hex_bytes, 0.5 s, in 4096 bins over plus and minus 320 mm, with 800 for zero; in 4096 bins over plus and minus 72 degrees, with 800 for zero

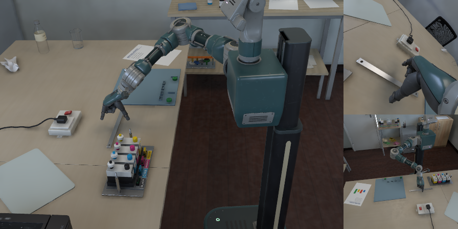R -297 959 1371, 1 100 -1, -99 1 10, 71, tips 15 -12 123, 15 104 124, 6 44 75, -10 40 66, -21 39 59. Base. Camera 1768, -3 57 82, 100 5 0

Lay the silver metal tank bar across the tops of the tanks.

7E28078BC7EE6158028EE8018877DC80177C7CC800800800800800800800800800800800800
